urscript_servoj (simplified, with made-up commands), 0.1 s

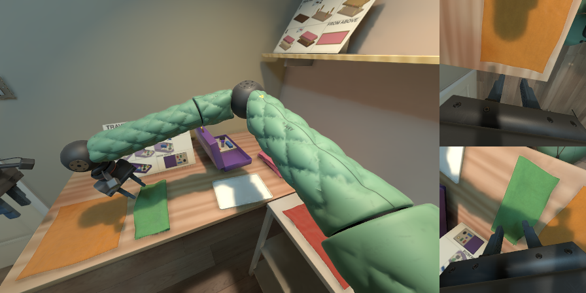R joints 102 -4 -101 102 94 -99 53, 563 242 110, 18 -35 -92, -74 57 -36, 40. L joints 75 95 -69 129 95 -93 134, 500 541 152, 0 0 -100, -98 -17 0, 33. Torso joints 543. Base. Camera 148 -5 543, 83 -13 -54, -15 -99 1
right: servoj([1.7817, -0.0621, -1.7587, 1.7859, 1.6395, -1.7265, 0.9284])
right: rq_move(162)
left: servoj([1.3045, 1.6628, -1.1968, 2.2521, 1.6499, -1.6313, 2.3428])
left: rq_move(179)
set_torso([0.543])
set_base([0.000, 0.000, 0.0000])

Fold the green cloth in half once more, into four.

right: servoj([1.7735, -0.0203, -1.7537, 1.7781, 1.6096, -1.6751, 0.7219])
left: servoj([1.3034, 1.6626, -1.1983, 2.2535, 1.6480, -1.6288, 2.3419])
set_base([0.000, 0.000, -0.0007])
